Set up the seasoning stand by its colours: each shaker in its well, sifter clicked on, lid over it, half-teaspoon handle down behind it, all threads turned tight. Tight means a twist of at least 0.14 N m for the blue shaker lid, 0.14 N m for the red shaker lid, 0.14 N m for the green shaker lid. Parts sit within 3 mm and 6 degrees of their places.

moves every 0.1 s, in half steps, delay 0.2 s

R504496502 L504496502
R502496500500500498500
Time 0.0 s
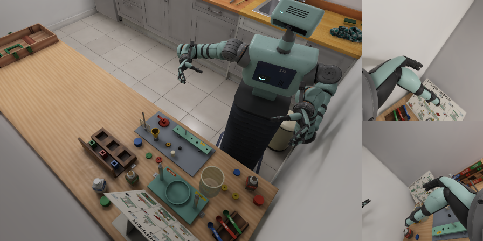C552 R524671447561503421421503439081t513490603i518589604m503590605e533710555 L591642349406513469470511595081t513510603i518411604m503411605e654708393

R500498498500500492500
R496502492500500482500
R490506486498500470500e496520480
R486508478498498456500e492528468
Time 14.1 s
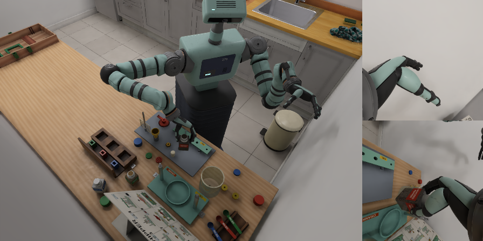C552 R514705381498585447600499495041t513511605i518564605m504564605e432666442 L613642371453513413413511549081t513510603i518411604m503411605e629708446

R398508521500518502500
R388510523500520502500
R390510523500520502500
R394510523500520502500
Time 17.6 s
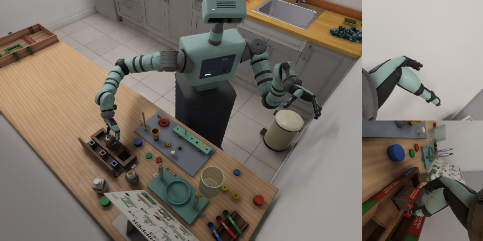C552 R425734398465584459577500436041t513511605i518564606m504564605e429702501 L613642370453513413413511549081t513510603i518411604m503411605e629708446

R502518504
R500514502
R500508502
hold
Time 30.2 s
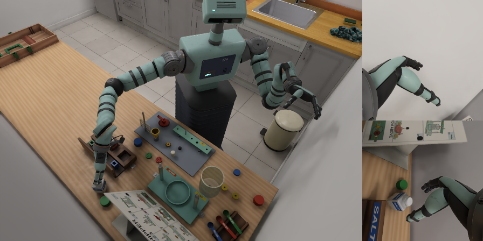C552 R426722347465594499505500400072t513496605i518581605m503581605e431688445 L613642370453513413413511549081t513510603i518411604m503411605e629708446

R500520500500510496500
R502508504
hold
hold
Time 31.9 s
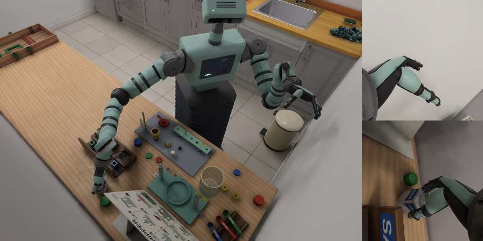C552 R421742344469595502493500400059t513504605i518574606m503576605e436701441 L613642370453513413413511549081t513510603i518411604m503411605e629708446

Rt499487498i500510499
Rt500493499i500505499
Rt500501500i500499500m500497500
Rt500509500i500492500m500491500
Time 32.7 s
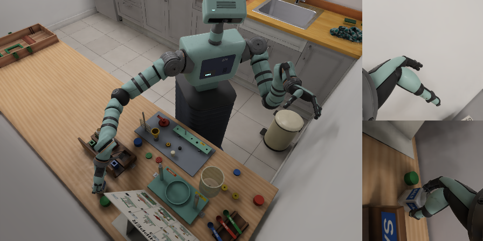C552 R421743345469595502493500400050t513508605i518571605m503570605e436701441 L613642370453513413413511549081t513510603i518411604m503411605e629708446

Rt500508499i500496499m500498499
Rt501516498i500491499m500495499
Rt501522496i499487498m500493499
R502488502t501520496
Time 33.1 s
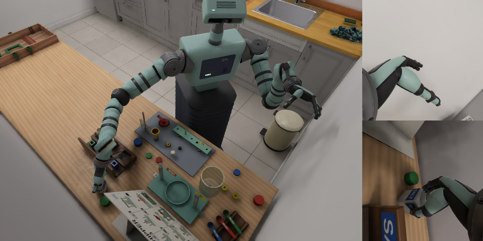C552 R421743345469595502493500400044t513510605i518566605m503567605e436701441 L613642370453513413413511549081t513510603i518411604m503411605e629708446

R502478502500498500500t501521496i499486497m500491498
R502462504500492500500
R502448506500486500500
R504430508500480500500i500486498
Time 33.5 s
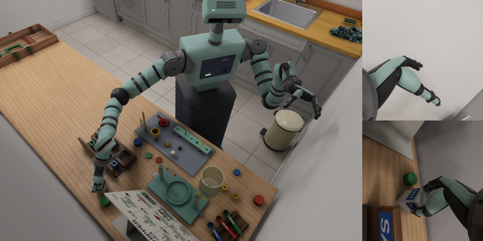C552 R421740344469595502495500400041t513512604i517565605m503566605e436700441 L613642370453513413413511549081t513510603i518411604m503411605e629708446

R506416514500474500500
R512410528500470500500
R520408540500470500500
R530420558500470500500
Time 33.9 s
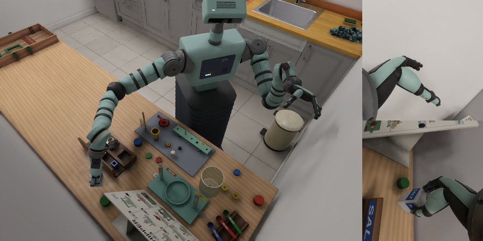C552 R422725346469595496512500401041t513512604i518565605m503565605e432692443 L613642370453513413413511549081t513510603i518411604m503411605e629708446

R537436574500470498500
R543458584500470498500
R547478590500470500500
R545498592502472500500
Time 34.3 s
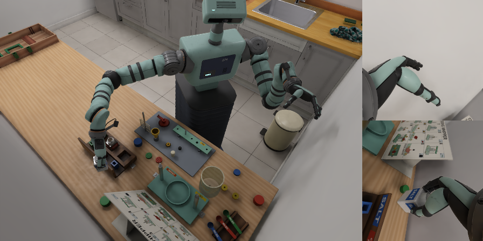C552 R429710359471595489534499406041t513512604i518565605m503565605e426685454 L613642370453513413413511549081t513510603i518411604m503411605e629708446

R543518588502472498500
R537542576502470500500
R530560560502470500500
R520566538502470498500
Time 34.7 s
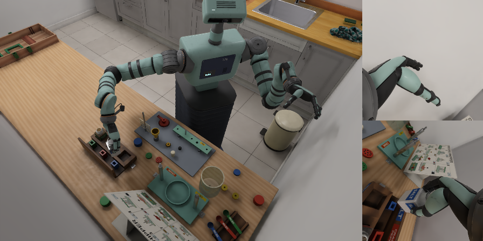C552 R438712377474595482554499416041t513512604i518565605m503565605e424690470 L613642370453513413413511549081t513510603i518411604m503411605e629708446

R510564518502470498500
R502550508500476500500
R502532506500482500500
R502516504500490500500
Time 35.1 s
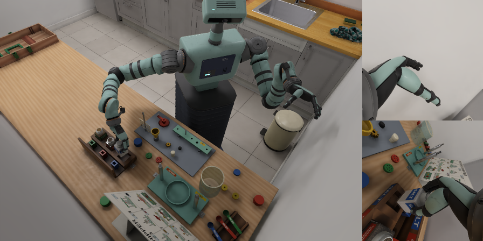C552 R442727384478595478572500430041t513512604i518565605m503565605e425699478 L613642370453513413413511549081t513510603i518411604m503411605e629708446

R502506504500496500500
hold
hold
hold
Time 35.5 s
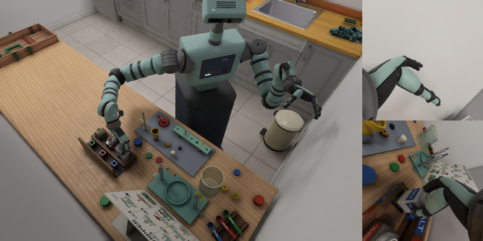C552 R442731384480595476576500435041t513512604i518565605m503565605e426701479 L613642370453513413413511549081t513510603i518411604m503411605e629708446

R502500502
R502506502500498500500
R502508502
R502510504
R502512504
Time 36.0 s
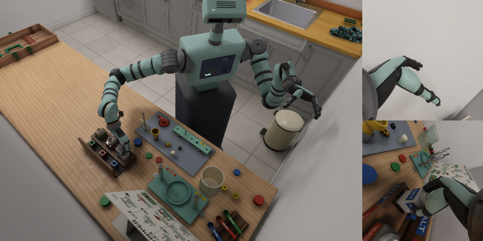C552 R442732384480595476577500436041t513512604i518565605m503565605e426701479 L613642370453513413413511549081t513510603i518411604m503411605e629708446

R500512502
R500516502
R502520504
R502518504
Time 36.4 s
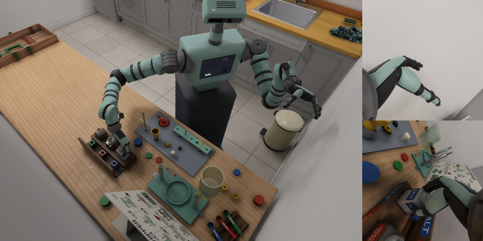C552 R442736384480595476577500436041t513512604i518565605m503565605e427703479 L613642370453513413413511549081t513510603i518411604m503411605e629708446

R502514502
R502508502
hold
R502498504
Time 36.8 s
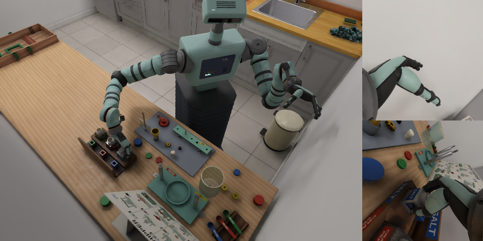C552 R442740384480595476577500436041t513512604i518565605m503565605e427705480 L613642370453513413413511549081t513510603i518411604m503411605e629708446

hold
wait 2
R500496502t500511499i500493499m500496499
R500496502502500498500t500501500i500499500m500499500
Rt500499500i500501500m500501500
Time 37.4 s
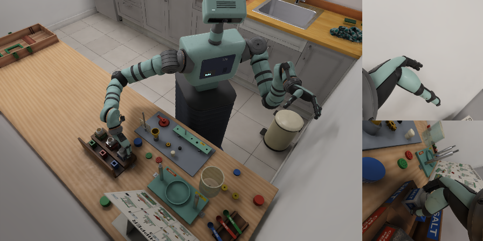C552 R442741384480595476577500436041t513512604i518565605m503565605e428706480 L613642370453513413413511549081t513510603i518411604m503411605e629708446

R502494502t500499500i500502500m500502500
R502488504t500498500i500502500m500503500
R504480506t500498500i500503500m500503500
R508466508t500492500i500508500m500508500
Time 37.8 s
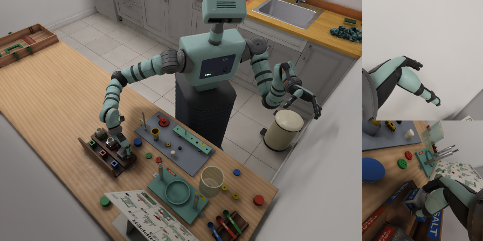C552 R442741384481595477577500436045t513510605i518567605m503567605e428705479 L613642370453513413413511549081t513510603i518411604m503411605e629708446

R514454510502500500500t500491500i500510500m500509500
R530452510504494498500t500493500
R548458508504486496500
R560474502506476494500i500501500
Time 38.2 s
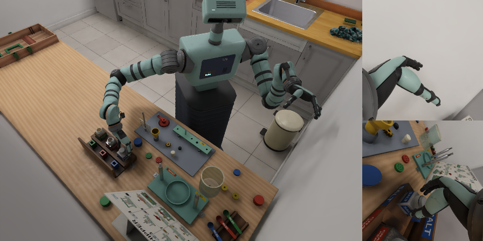C552 R444734385481596478577500436057t512504605i518574606m503574605e426702480 L613642370453513413413511549081t513510603i518411604m503411605e629708446

R566492498510470494500
R568504497510468494500
R570510495512466494500
R570514495512464494500
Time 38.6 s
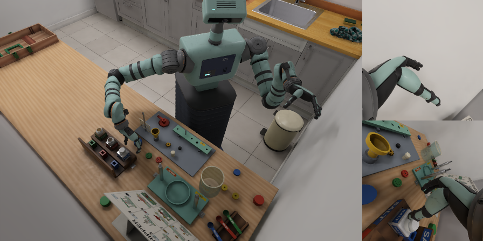C552 R456729386488597480586500449065t512501605i518578605m503577605e425698474 L613642370453513413413511549081t513510603i518411604m503411605e629708446

R566516494512464494500
R566520494512464494500
R564526494514466496500
R554534494512466498500
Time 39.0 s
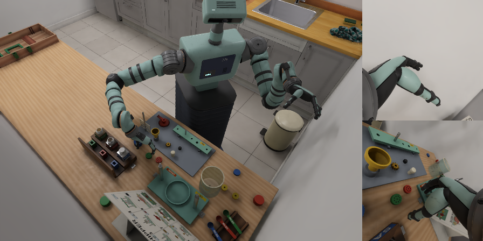C552 R471733384496599487597501474065t512500605i518578606m503577605e427696461 L613642370453513413413511549081t513510603i518411604m503411605e629708446

R542538496512470498500
R526536500510476500500
R512528502506482500500
R504516502502490500500
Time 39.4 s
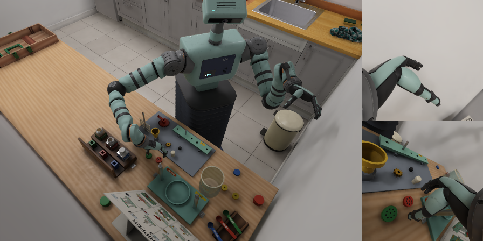C552 R483741383500600497600500499065t512500605i518578606m503577605e431697448 L613642370453513413413511549081t513510603i518411604m503411605e629708446

R500506504500496500500
R500500504500498500500
hold
hold
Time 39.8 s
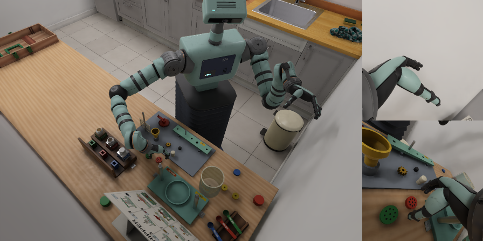C552 R484746382500600500600500508065t512500605i518578606m503577605e433698445 L613642370453513413413511549081t513510603i518411604m503411605e629708446

R502510502t500504500i500496500m500495500
R502522502
R502526504t500504500i500496500m500495500e508524500
R502524504t500504500i500496500m500497500
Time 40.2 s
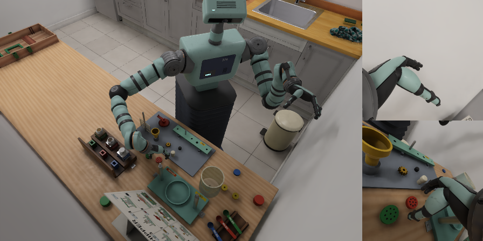C552 R484748382500600500600500509064t512501605i518577606m503577605e434699444 L613642370453513413413511549081t513510603i518411604m503411605e629708446

R502516502t500501500i500499500m500499500
R502508502t500508500i500495500m500497500
Rt500499500i500500499m501500500
Rt500507500i500495500m500497500
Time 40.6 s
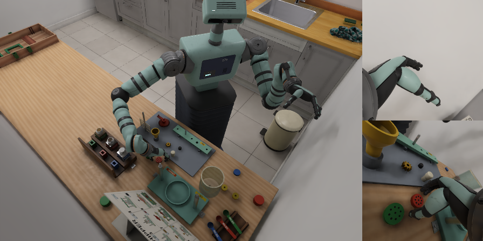C552 R485753383500600500600500509054t513505605i518572606m503572605e435703445 L613642370453513413413511549081t513510603i518411604m503411605e629708445

Rt500499500i500501500m501500500
hold
Rt500501500i500497500m500497500
Rt500507500i500491500m500492500
Rt500511500i500488500m500488500
Rt500511500i500489500m500488500
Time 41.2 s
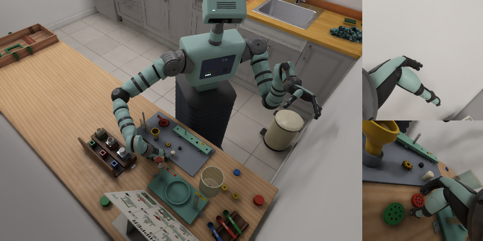C552 R485754383500600500600500508050t513509605i518570605m504571605e435703445 L613642370453513413413511549081t513510603i518411604m503411605e629708445

Rt500509500i500495500m500495500
Rt500500499i500499500m500498500
Rt501505499i500496499
Rt501510498i500492498m500498499
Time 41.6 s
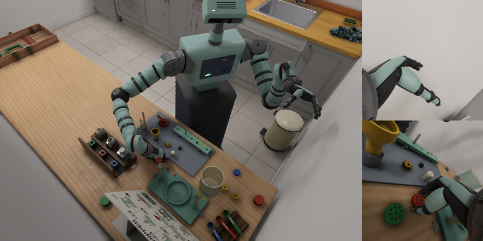C552 R485754383500600500600500508030t512517605i518560606m504559605e435703445 L613642370453513413413511549081t513510603i518411604m503411605e629708445

R500496502t501514497i500490498m500497499
R500490502
R500480502t501514497i499489498m500495499
R500464504500506500500i499489497
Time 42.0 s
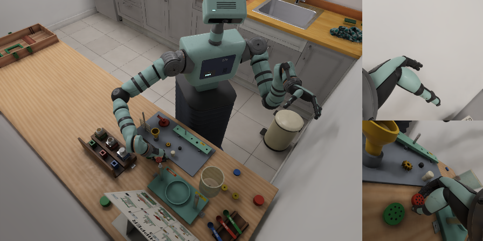C552 R485754383500600500600500509029t513518605i518559605m504559605e435703445 L613642370453513413413511549081t513510603i518411604m503411605e629708445

R496450506500514500500
R484436508500520500500i499489497
R468430512500524500500
R446434516500524500500
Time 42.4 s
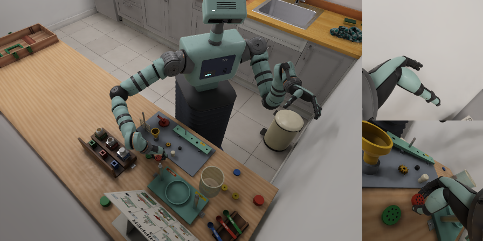C552 R484747383500600500600500503028t512518604i518558606m504558605e433700446 L613642370453513413413511549081t513510603i518411604m503411605e629708445

R428440519500524500500e474468552
R418448523500524500500e478478556
R414458525500524500500
R412464525500524500500
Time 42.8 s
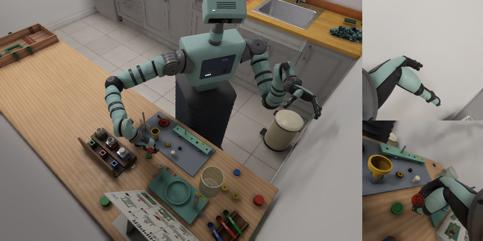C552 R473733385500600500599500485028t512518605i518558605m503558605e427692455 L613642370453513413413511549081t513510603i518411604m503411605e629708446

R410468525502524500500
R408472527502524502500
R408476527500526502500
R408482525500526500500
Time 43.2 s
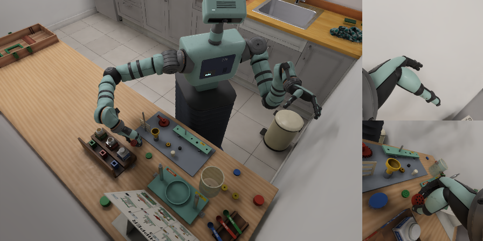C552 R453725390501600500595499467028t512518604i518558605m503558605e424689467 L613642370453513413413511549081t513510603i518411604m503411605e629708446

R412488525500524500500
R424500523502524502500
R438512518502524502500
R464522512500522502500
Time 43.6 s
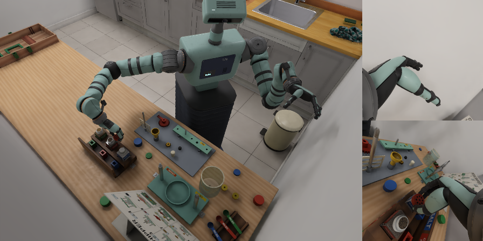C552 R433721396501600499587499450028t512518605i518558605m503558605e422687476 L613642370453513413413511549081t513510603i518411604m503411605e629708446

R486526508500516502500
R498518504500510502500
R502506502
R502500502500502500500
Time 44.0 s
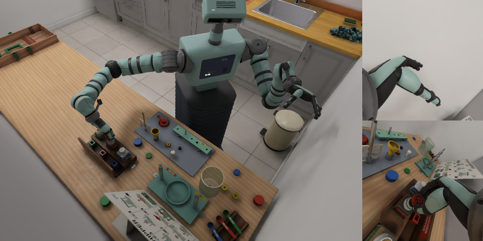C552 R424726398500600500578500437028t512518605i518558605m503558605e423689480 L613642370453513413413511549081t513510603i518411604m503411605e629708446

hold
hold
R502502504498500500500
R502510504
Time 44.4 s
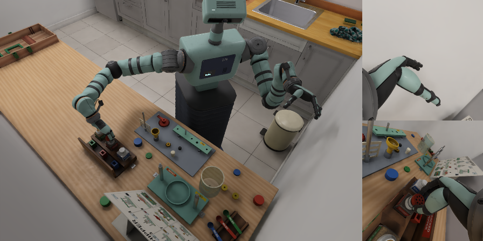C552 R424728398500600500576500435028t512518605i518558605m503558605e423690481 L613642370453513413413511549081t513510603i518411604m503411605e629708446

R502512504
R502510502
R502506502
R500504502
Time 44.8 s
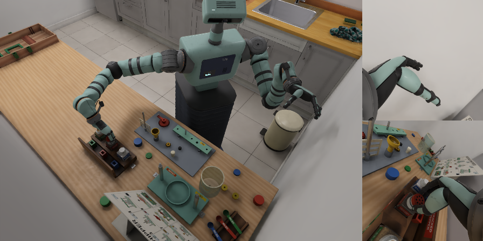C552 R424730398500600500576500435028t512518605i518558605m503558605e423692481 L613642370453513413413511549081t513510603i518411604m503411605e629708446

hold
R502498504
R502498504
hold
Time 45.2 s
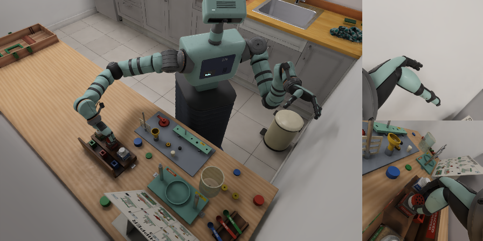C552 R424732398500600499576500435028t512518605i518558605m503558605e423693481 L613642370453513413413511549081t513510603i518411604m503411605e629708446

hold
Rt501507499i500495499m500498499
R502498502500500498500t500501500i500499500m500499500
R502498502502500498500t500499500i500501500m500501500
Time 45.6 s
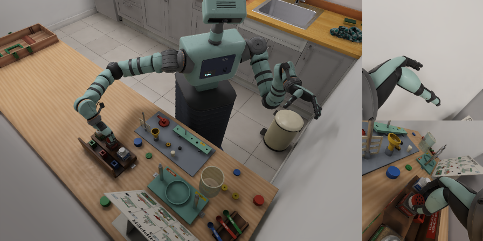C552 R424732398500600499576500435028t512518605i518558605m503558605e423693481 L613642370453513413413511549081t513510603i518411604m503411605e629708446

R500494504t500499500i500502500m500502500
R500484504t500498500i500502500m500503500
R502476504498500502500t500498500i500503500m500503500
R502478504t500495500i500506500m500506500
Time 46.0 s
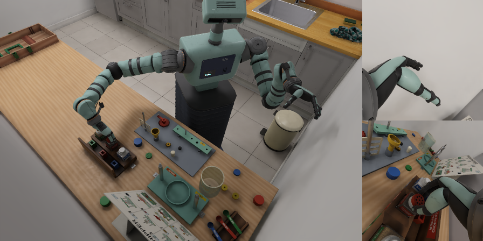C552 R424731398501600501576500435032t512516605i518560606m503559605e423692481 L613642370453513413413511549081t513510603i518411604m503411605e629708446

Rt501497500
Rm500504500
R502496502i500501500
hold
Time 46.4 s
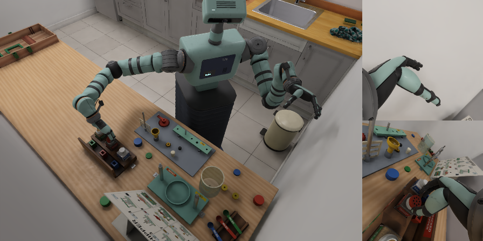C552 R424728398500600500576500435041t512512605i518566606m503565605e423691481 L613642370453513413413511549081t513510603i518411604m503411605e629708446

hold
Rt500504500i500497500m500497500
Rt500510500i500491500m500491500
Rt500513500i500487500m500488500
Rt500512500i500487500m500488500
Rt500504499i500496499m500498499
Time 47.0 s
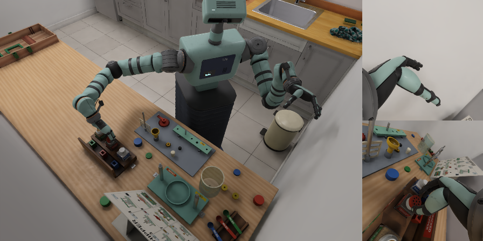C552 R425728398500600500576500435031t513517605i518561606m503561605e423691481 L613642370453513413413511549081t513510603i518411604m503411605e629708446

Rt501516495i499488496m500494498
Rt500502500i500497500m500496500
Rt500501501m500496501
Rt500497501i500502501m500500501
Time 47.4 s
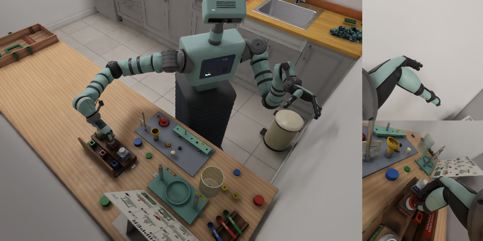C552 R424728398500600500576500435008t513530603i518549604m503553604e423691481 L613642370453513413413511549081t513510603i518411604m503411605e629708446

Rt502517493i499489495m500494497
Rt500501500i499500500m500499500
R502500504t499498501i500502501
R502504504
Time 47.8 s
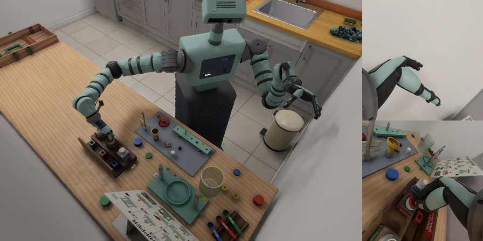C552 R425728398500600500576500435000t514535602i517545603m503548604e423691481 L613642370453513413413511549081t513510603i518411604m503411605e629708446

R500508502
R500510502m500501500e504516498
R500514502e504516498
R500518502t500498500
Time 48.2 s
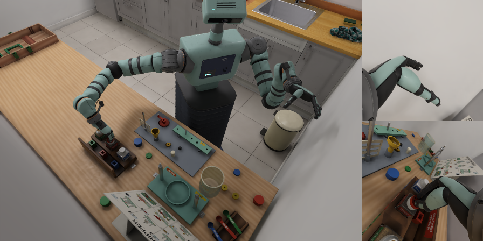C552 R425729398500600500576500435006t513530604i517549605m503549605e423691481 L613642371453513413413511549081t513510603i518411604m503411605e629708446

R500522502t500498501
R498524502i501502501m500502501
Rt501499501i501502501m500501501
Rt501505499i500497499m500499500
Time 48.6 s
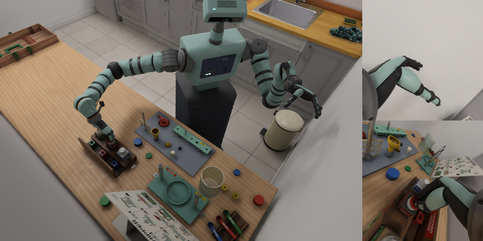C552 R425730399500600499576500435007t512529604i517548605m503549605e423693481 L613642371453513413413511549081t513510603i518411604m503411605e629708446

Rt502510497i500494498m500497499
Rt502509497i500495498
Rt502507498i500497499m500498499
R500514498t501498500i500507501m500506501
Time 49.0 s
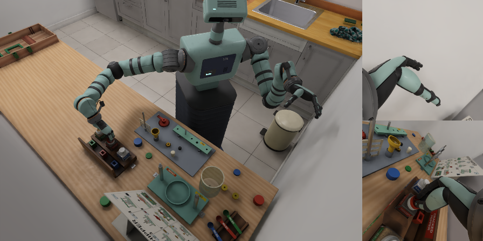C552 R425730399500600500576500435003t512531603i518545604m503548604e423693481 L613642371453513413413511549081t513510603i518411604m503411605e629708446

R502502498t501483502i500521503m500517502
R502482498500498498500t501473502i501526503m500527502
R506458500500494500500t501471501i500528501m500525501
R518432500498494500500t500481500i500518499
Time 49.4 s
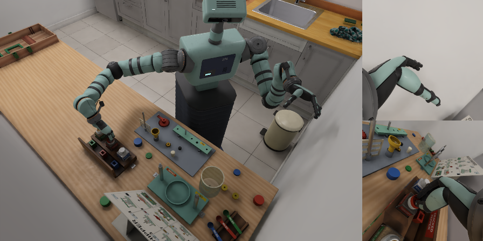C552 R425730399500600500576500435015t512527604i518553605m503555605e423692481 L613642371453513413413511549081t513510603i518411604m503411605e629708446

R534418500498494500500t500492499i499508499m500506499
R560422494500494500500t500498500i500502500m500501500
R582432487500494500500
R596448483500494498500
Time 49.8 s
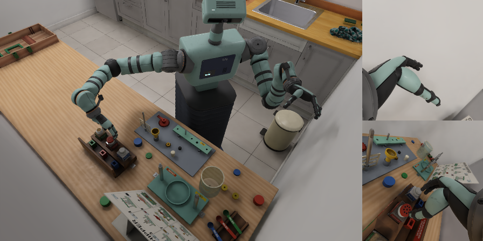C552 R430716397500600500579500439059t513504604i518575605m503575605e422687480 L613642371453513413413511549081t513510603i518411604m503411605e629708446

R602462481500492498500
R604472481500492500500
R608476483500494498500
R610480483498494498500
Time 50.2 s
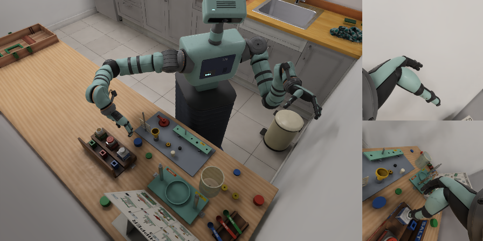C552 R451706393499600500582500443059t513504604i518575605m503575605e422683474 L613642370453513413413511549081t513510603i518411604m503411605e629708446

R608486481498494498500
R608490481500494498500
R610492481500494498500
R612494481498494498500
